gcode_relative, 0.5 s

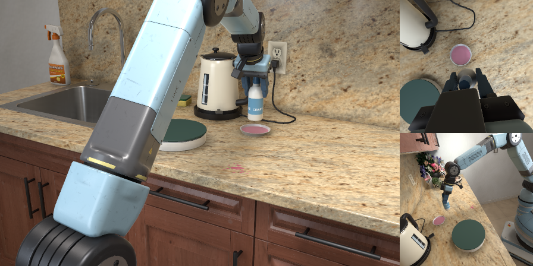R 694 646 1073, 28 36 -89, 79 -62 0, 44. Camera 193 -613 1425, 24 91 -34, 97 -25 0

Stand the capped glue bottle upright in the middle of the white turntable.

G91 G1 X-111.0 Y34.6 Z-0.1 A0.0 B-0.2 C7.5 S39.3
